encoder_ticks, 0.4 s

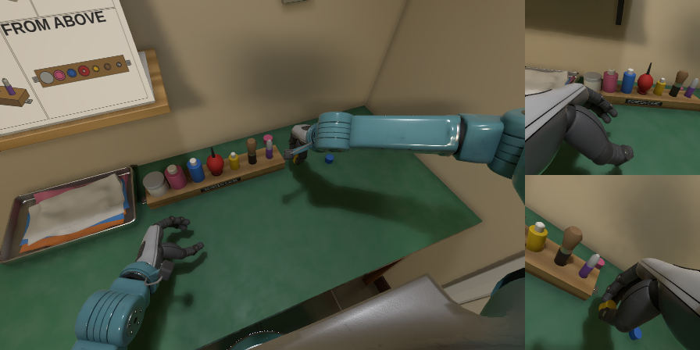R joints 65 55 -83 106 28 -61 80, 528 -271 852, 5 5 -100, 98 -19 4, 10, tips 15 33 123, 23 55 124, 6 61 126. L joints -8 12 -25 121 2 -45 64, 408 49 834, 24 -70 -67, -95 -32 0, 52, tips 15 -14 124, 21 -81 126, 4 -80 125. Torso joints 317. Base. Head -20 53. Camera 134 -26 1365, 57 -21 -80, -34 -94 0
2787,2678,1102,3259,2366,1357,2954,10,15,33,123,23,55,124,6,61,126,1959,2182,1766,3420,2068,1541,2780,52,15,-14,124,21,-81,126,4,-80,125,317,0,0,2048,1819,2648

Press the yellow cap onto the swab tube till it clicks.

2822,2604,1093,3293,2367,1262,2986,0,17,60,112,21,43,119,5,44,117,1959,2182,1766,3421,2068,1539,2780,52,15,-13,124,21,-81,126,4,-80,125,317,0,0,2048,1820,2648
